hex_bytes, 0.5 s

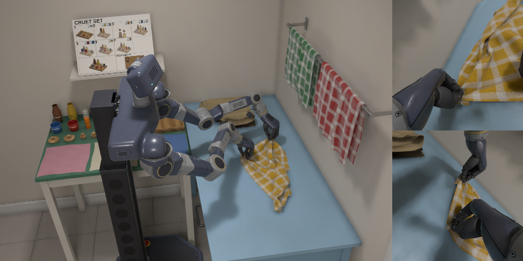R 198 1321 1676, -1 100 3, 94 0 35, 0, tips 17 40 124, 22 51 126, 6 51 126, -13 47 122, -28 49 109. L 345 1294 1779, 0 100 0, -82 0 57, 0, tips 13 -43 123, 21 -48 125, 2 -51 125, -13 -47 121, -28 -49 110. Base. Camera 2117, -3 57 82, 100 4 0

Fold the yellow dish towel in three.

8078197FF800800800FFF800800800800800800800800800800800800800800800800800800800800800FFF800800800800800800800800800800800800800800800800800800
